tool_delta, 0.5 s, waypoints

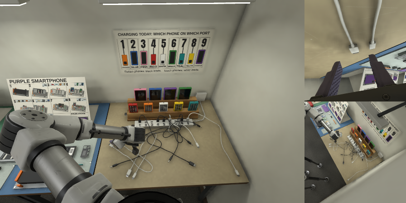R -197 685 428, -60 70 38, -53 1 -85, 50. Base. Head -3 44. Camera 723, 0 69 72, 100 0 0

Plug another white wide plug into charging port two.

R506501503500500500480 B500500500
